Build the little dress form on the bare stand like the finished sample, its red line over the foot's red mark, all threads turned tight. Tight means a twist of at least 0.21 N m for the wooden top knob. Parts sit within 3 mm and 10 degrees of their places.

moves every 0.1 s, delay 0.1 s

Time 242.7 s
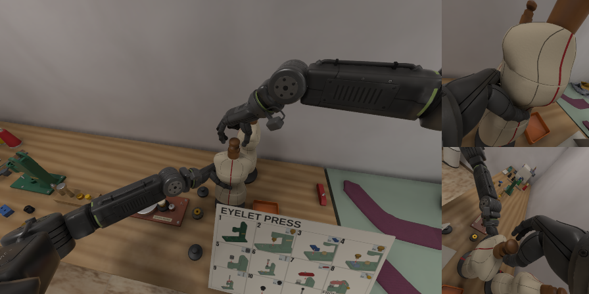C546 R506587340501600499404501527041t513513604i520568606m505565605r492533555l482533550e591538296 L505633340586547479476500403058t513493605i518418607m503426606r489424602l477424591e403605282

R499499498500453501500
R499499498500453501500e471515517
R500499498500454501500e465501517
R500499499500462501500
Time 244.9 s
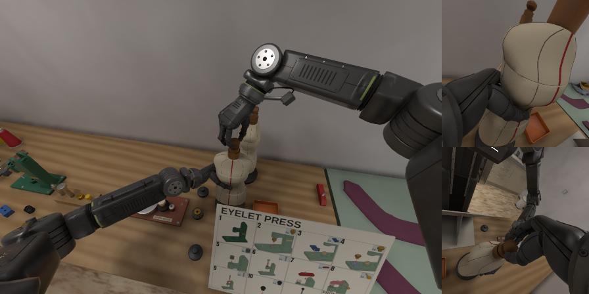C546 R506587340500600499418500443023t513519604i520554606m505554605r492534555l482533550e577544305 L506634340586547479476500403058t512493605i518418607m503426606r489424602l477424591e403605282

Rt503531488i497484494m499487494
Ri498483494r500500498l501501498
Rt504532487i498482493m500485493r500500498
Rt504533486r500500498l500500498
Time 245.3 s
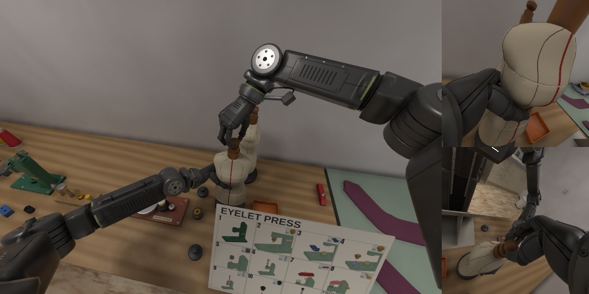C546 R506587340500600499418500443020t512521604i521553605m504554605r492534552l482534547e577544305 L505634340586547479476500403058t512493605i518418607m503426606r489424602l477424591e403605282

Rr500500498l500500498
Rt505534485i496482493r500500498
Rm501484493r500500498l500500498
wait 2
R500500499500505500500i497481492m501484492r500501499l500501499e502493498
R500500499500510500500e505488496
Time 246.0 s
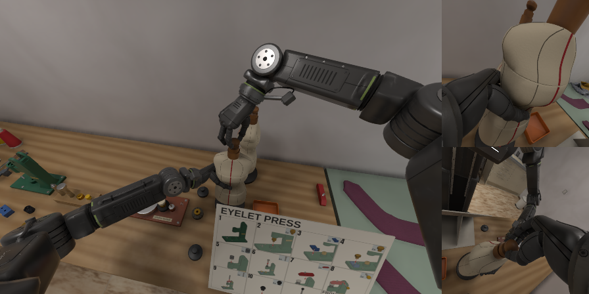C546 R506587340500600499418500443020t512521604i520554605m504554605r492533549l482534544e577544305 L505634340586547479476500403058t512493605i518418606m503426606r489424602l477424591e403605282

R500500499500514500500
R501500499500514500500
R501500499500511500500t506535484r500501499
hold
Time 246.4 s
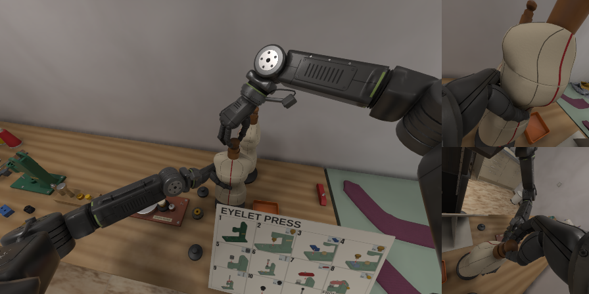C546 R506587340500600499411500454021t511521604i519553605m506554605r492534548l482535543e579541303 L505634340586547479476500403058t512493605i518418606m503426606r489424602l477424591e403605282

hold
hold
hold
R500500499501506500500
